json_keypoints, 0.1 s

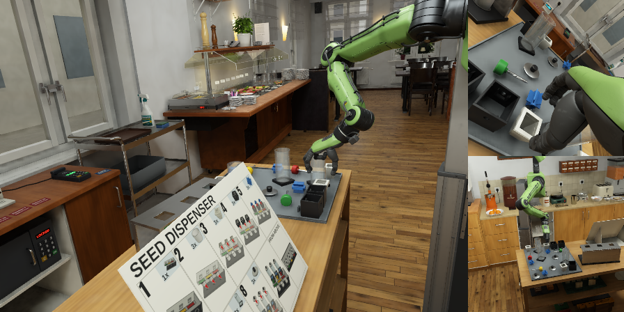R 141 -450 100, -13 -11 -99, 23 -97 8, 63, tips 15 8 124, 24 86 125, 7 86 125, -10 40 66. Base. Camera 1145 11 519, -73 -61 -30, -62 78 -8
{"arm": {"points": [156.5, -437.1, 218.2, 131.1, -409.7, 96.8, 150.1, -490.6, 103.1], "thumb": [15.2, 7.6, 124.3], "index": [23.7, 86.1, 125.2], "middle": [6.6, 85.7, 125.2], "ring": [-9.8, 40.3, 66.1]}, "base": [0.0, 0.0, 0.000]}

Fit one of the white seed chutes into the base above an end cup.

{"arm": {"points": [156.0, -444.2, 189.6, 131.2, -408.8, 70.2, 150.1, -489.9, 71.2], "thumb": [15.3, 6.9, 124.3], "index": [23.7, 86.5, 125.1], "ring": [-9.8, 40.3, 66.2]}}
